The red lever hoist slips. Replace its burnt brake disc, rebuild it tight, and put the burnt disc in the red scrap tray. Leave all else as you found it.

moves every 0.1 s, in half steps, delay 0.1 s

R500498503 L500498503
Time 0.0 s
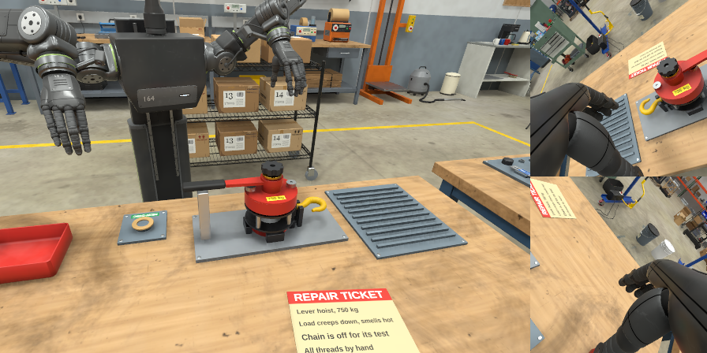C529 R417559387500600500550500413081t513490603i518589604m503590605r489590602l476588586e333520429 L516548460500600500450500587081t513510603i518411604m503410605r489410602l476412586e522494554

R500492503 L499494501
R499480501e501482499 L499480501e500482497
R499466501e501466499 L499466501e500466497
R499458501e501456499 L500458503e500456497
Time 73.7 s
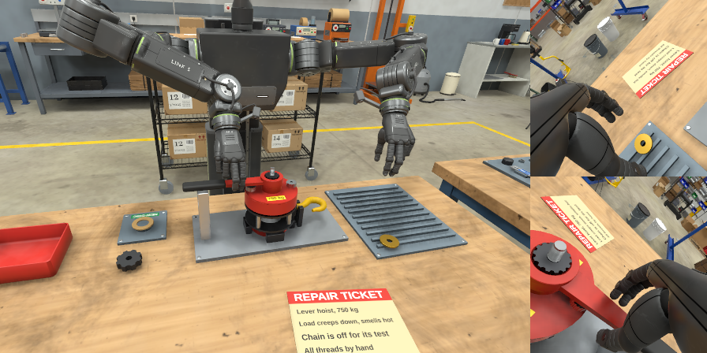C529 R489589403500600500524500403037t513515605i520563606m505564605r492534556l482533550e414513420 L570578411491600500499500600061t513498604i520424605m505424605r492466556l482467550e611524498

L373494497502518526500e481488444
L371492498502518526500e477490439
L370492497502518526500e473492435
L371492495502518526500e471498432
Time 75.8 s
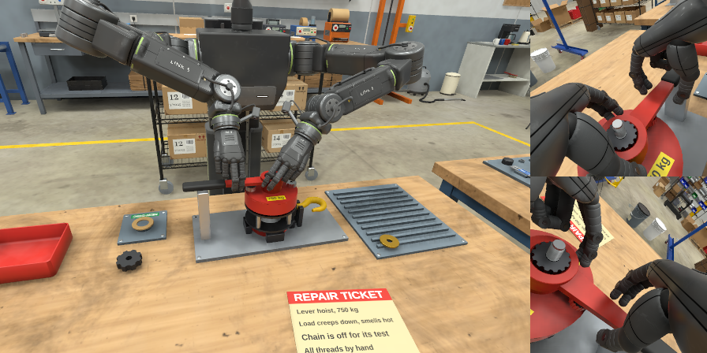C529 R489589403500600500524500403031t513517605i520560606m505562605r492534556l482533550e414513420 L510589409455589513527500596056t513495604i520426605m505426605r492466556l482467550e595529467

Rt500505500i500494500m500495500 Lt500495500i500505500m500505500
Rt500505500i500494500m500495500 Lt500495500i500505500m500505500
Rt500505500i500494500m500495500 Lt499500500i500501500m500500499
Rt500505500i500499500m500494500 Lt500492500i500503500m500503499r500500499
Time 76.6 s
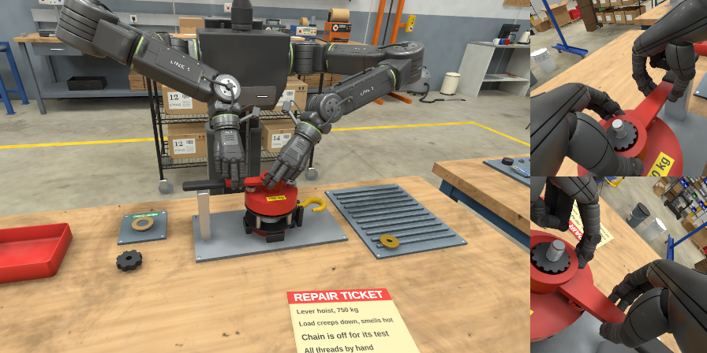C529 R489589403500600500524500403019t513523604i520554606m505554605r492534556l482533550e414513420 L510589409455589513527500596048t513491605i520431605m505430605r492466553l482467548e596529467

Rt502523492m500491496 Li499511499r500500498
Ri498487496r500500498l501500498 Lr500500498l500500498
R499492501t502521493r500500498 L499494501r500500498l500500498
R499488501r500500498l500500498 L499488501
R500478503r500500498l500500498 L499480501r500500498l500500498
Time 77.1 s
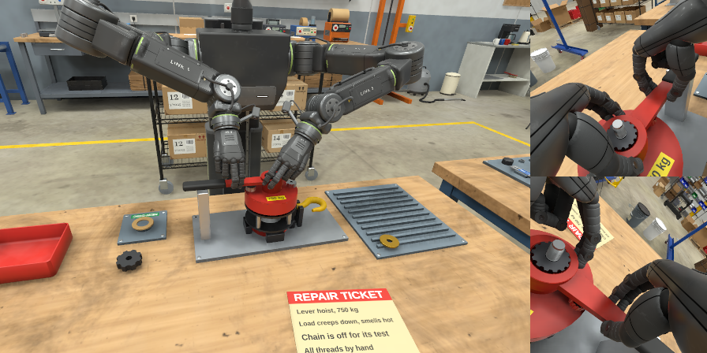C529 R489588403500600500524500403017t513524604i520554606m506553605r492533552l483533547e414513421 L510588408455589513527500596047t513491604i520431605m505430605r492466550l482467545e595529467

R500472503 L500472503
R500464503r500500498l500500498 L500466503
R500464503 L500466503r499499499l500499499
R500472503 L500474503
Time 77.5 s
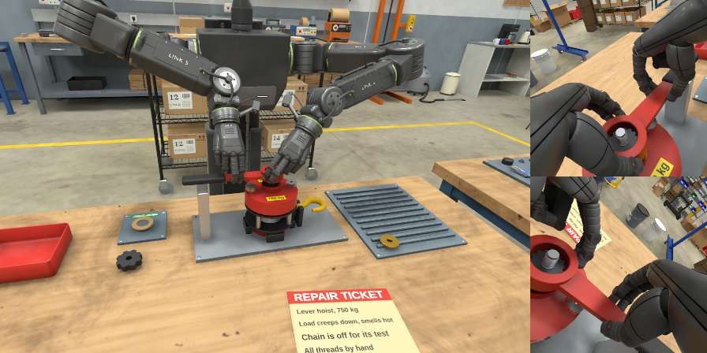C529 R489584403500600500524500403017t513524604i520554606m506553605r492533550l482533545e413510422 L510583408455589513527500596047t513491604i520431605m505430605r492466549l482466544e596527468

Rr500501498l500501499
hold
Lr500499499l500499499
hold
hold
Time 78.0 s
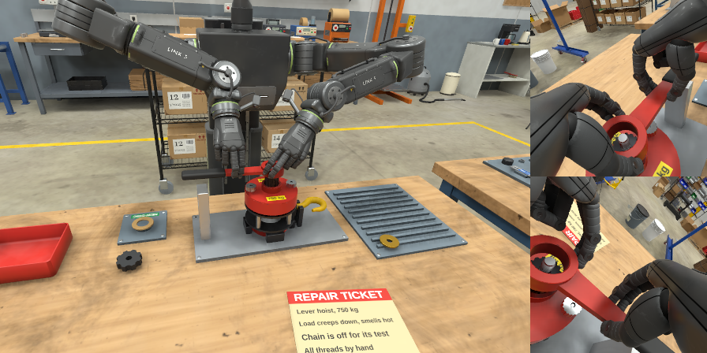C529 R489582403500600500524500403017t513524604i520554606m506553605r492534548l482534544e412509422 L510582408455589513527500596048t513491604i520431605m505430605r491464547l482465543e596526468

Lt501489499i499505500m500506499
Lt499500500i500501500m500501500r500501501l500501501
Lt500501500i500499500m500499500
Lt500501500i500498500m500498500
Lt500501500i500498500m500497500
Lt500502500i500497500m500497500
Lt500506500i500495500m500495500r500500502l500500501
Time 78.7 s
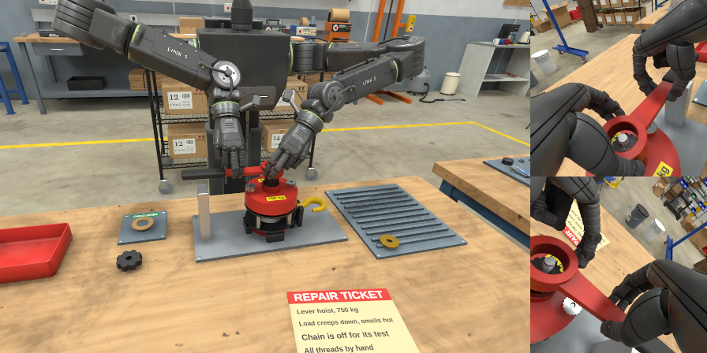C529 R489582403500600500524500403017t513524604i520554606m506553605r492534548l482534544e412509422 L510582408455589513527500596054t513494605i520428606m505427605r491466548l481466543e596526468

Lt500504500m500497500r500502503l500500503
Lr500501505l501501502
Ll501502503
R500490503 L510500502l501501503
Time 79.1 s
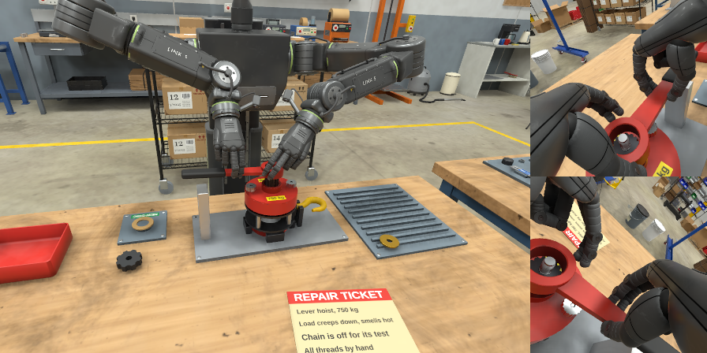C529 R489582403500600500524500403017t512524604i520554606m506553605r492534548l482534544e412509422 L510582408455589513527500596061t513498605i520424606m505424605r492467553l482467547e596526468

R499478501 L531500501r500500502
R500466503e495480510 L544504503498500491500
R500460503e495476513 L543512509494500478500l500500502
R496458496 L535518514490500466500r500499501
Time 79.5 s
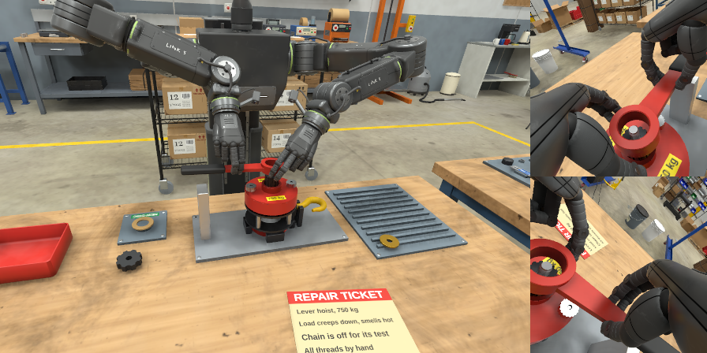C529 R489577403500600500524500403017t512524604i520554606m506553605r492534548l482534544e412507424 L517583409461591511527500596061t513498605i520424606m505424605r492467555l482467549e598526471

R487458485 L530524518489500458500e494480497
R475476466 L523530517488500454500e489480488
R461506449 L516536515487500453500e478484476
R451536431 L508538512487500455500
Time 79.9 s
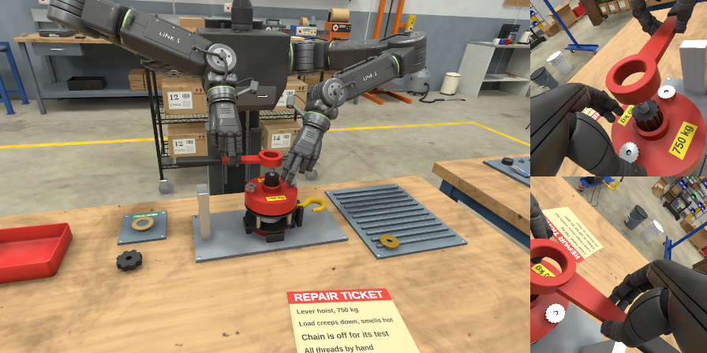C529 R486574399500600500524500403017t512524604i520554606m506553605r492534548l482534544e408506426 L521588411482598505527500596061t513498605i520424606m505424605r492466555l482467550e597523470

R444558421 L503534506488500463500
R440568416 L498526504493500474500
R440574416 L497514503
R439574418e469564496
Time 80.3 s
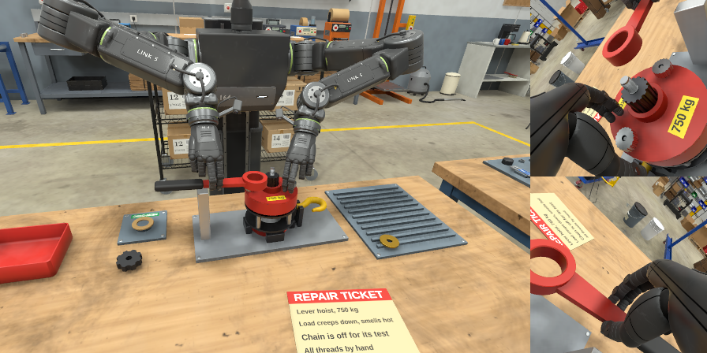C529 R476584385500600501524501403017t512524604i520554606m506553605r492534548l482534544e401514425 L522593411499600500527500596061t513498605i520424606m505424605r492466555l482467550e593523465

R440574416 L500500503499500499500
R440574416
R439576415
R440576416e492564494
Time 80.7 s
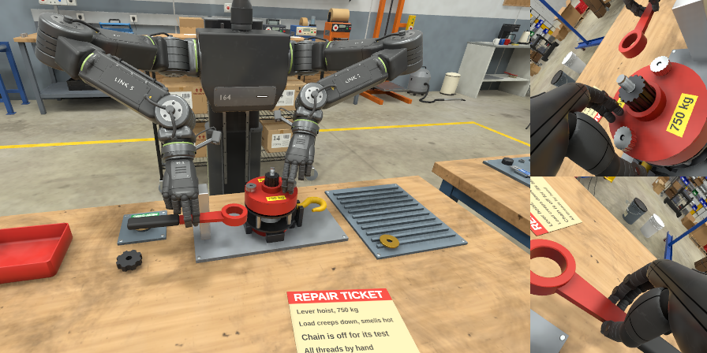C529 R467597371500600501524501403017t512524604i520553606m506553605r492534548l482534544e398524425 L522593411500600500527500596061t513498605i520424606m505424605r492466555l482467550e593523465

R442578418t504521492i499488496m499491497r500501499l500501499e500564492
R447582430e509560489
R460588447e519554485
R476582468e525546486
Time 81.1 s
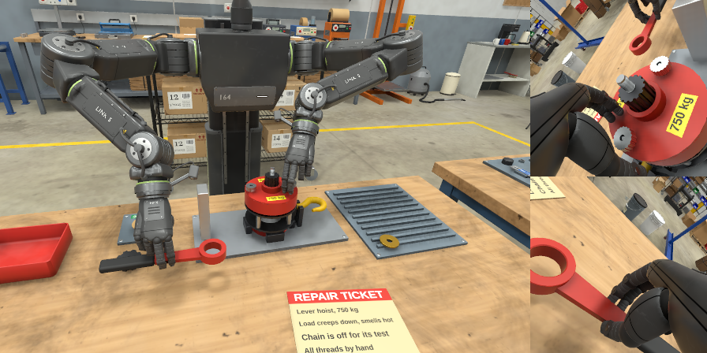C529 R458611358500600501524501403017t513524604i521553606m506554605r492535547l482535543e399533423 L522593411500600500527500596061t513498605i520424606m505424605r492466555l482467550e593523465

R489572485
R497554497
R501538501
R503522503
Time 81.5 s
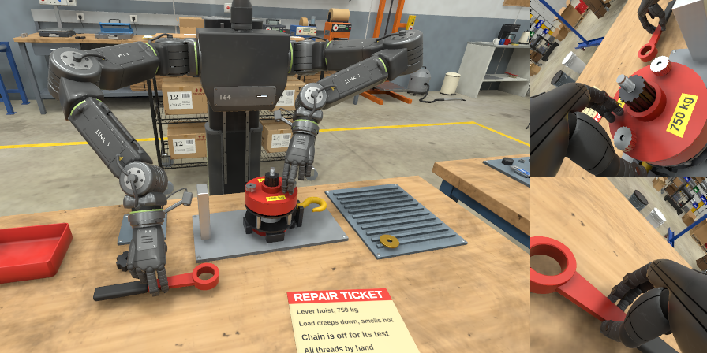C529 R456622356500600501524501403017t513524604i521553606m506554605r492535547l482535543e401539422 L522593411500600500527500596061t513498605i520424606m505424605r492466555l482467550e593523465

hold
hold
hold
hold
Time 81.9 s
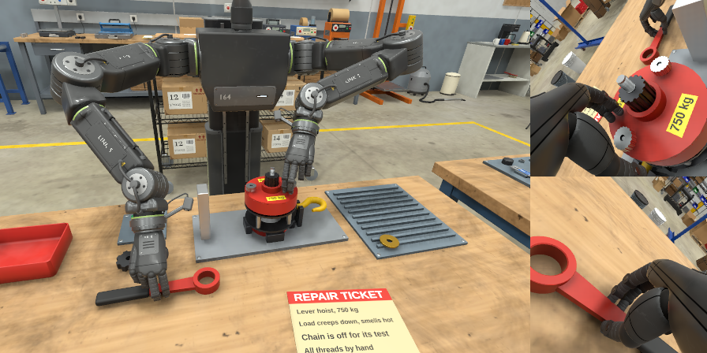C529 R456623356500600500524500403017t513524604i521553606m506554605r492535547l482535543e402540421 L522593411500600500527500596061t513498605i520424606m505424605r492466555l482467550e593523465

hold
hold
R501496504 L501500504
hold
R503496503
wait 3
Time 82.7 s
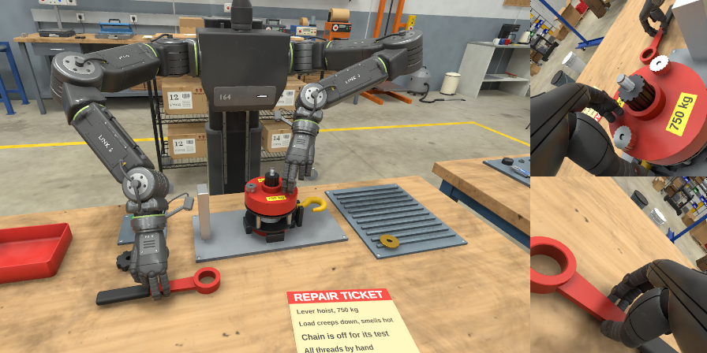C529 R457623356500600500524500403017t513524604i521553606m506554605r492535547l482535543e402540421 L522593412500600500527500596061t513498605i520424606m505424605r492466555l482467550e593523465

R500498503t502516495i498491497m499493497r500501500 Lt500497500i500502500m500503500
Rt501506499i499497499m500498499 Lt500495500i500504500m500505500
Rt500499500i500501500m500501500r500499500 Li500504500m500505500
Rt500499500i500501500m500501500r500499500 Lt500495500i500504500m500505500
Rt500499500i500502500m500502500 Lt500496500i500504500m500505500
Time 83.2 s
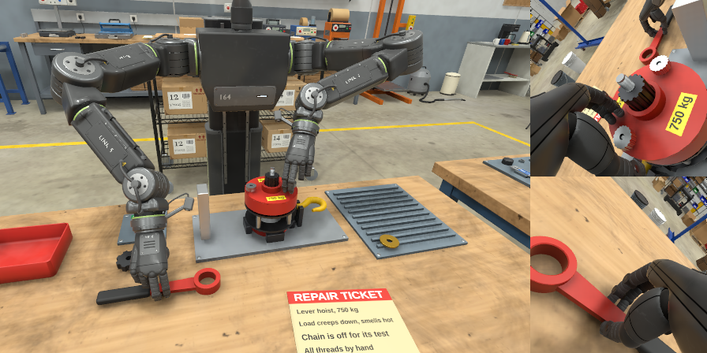C529 R457623356500600500524500403020t513522605i521555606m505555606r492535547l482535543e402540421 L522593412500600500527500596052t513493605i520428605m505429605r492466555l482467550e593523465

Rt500498500i500502500m500502500 Lt500496500i500504500m500505500
Rt500495500i500506500m500505500r500500501l500500501 Lt500496500i500505500m500505500
Rt500492500i499508500m500508500r500500503l501498502 Lt500496500i500505500m500505500
Rt500495500r500499503l500498504 Lt500496500i500505500m500505500
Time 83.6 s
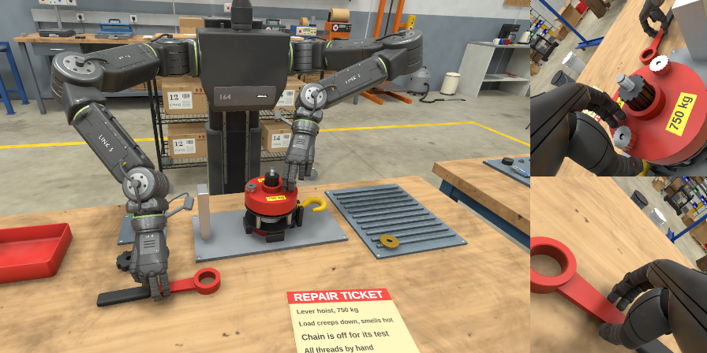C529 R457623356500600500524500403030t513518605i521561606m505560606r492535548l482534544e402540421 L522593412500600500527500596041t513488605i520434606m505436605r492466555l482467550e593523465

Rr500499506l500499503 Lt500496500i500505500m500505500
Rl500500502 Lt500496500i500506500m500505500
Ri500500499l500500501 Lt500496500i500506500m500505500
Rl500500501 Lt500496500i500506500m500505500
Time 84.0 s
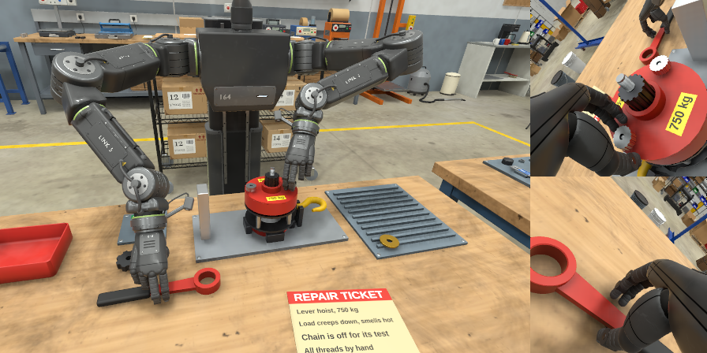C529 R457623356500600500524500403036t513515605i520564606m505564606r492534554l482533547e402540421 L522593412500600500527500596030t513484605i520441606m505442605r492466555l482467550e593523465

Rr499500502l500500501 Lt500496500i500506500m500505500
Rl500500501 Lt500495500i500506500m500505500
Rl501499502 Lt500495500i500506500m500501500
Rl501500501 Lt500495500i500501499m500500499
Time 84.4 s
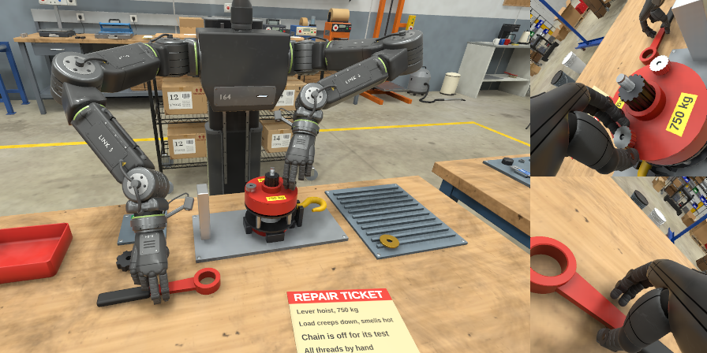C529 R457623356500600500524500403036t513515605i520564605m505564606r491534556l482533548e402540421 L522593411500600500527500596021t513479605i521446606m505445606r492466555l482467550e593523465

Rl501500501 Lt500499500i499503499m500503499
Rl500500501 Lt500491498i499507498m500507498r500500499l500500499
Rl500500501 Lt501484495i498512497m500511496r500500497l501500498
R500494503 L500500503500498500500t502480493i498514496m500512495
R501478504 L500500503500486500500l501500498
R500456506 L498498504500474500500i498512496r500500498l500500498
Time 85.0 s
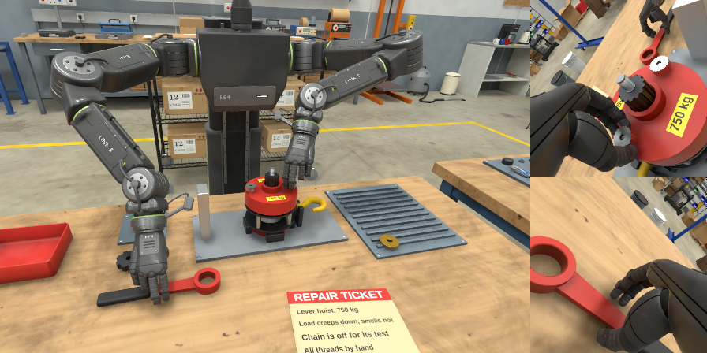C529 R457623356500600500524500403036t513515605i520564605m505564606r491534556l482533550e401540422 L522593411500600500526500596018t513477604i521447606m506446605r492466553l483467548e593523465

R497430508499498499500 L498498504500464500500r500500498
R491408517499496499500e469448517 L498500504501456499500r500500498l500500498
R479396533500492500500 L498500504501440499500e462498464
R469392550500488500500 L498498504500428500500r500500498l500499498e444480456
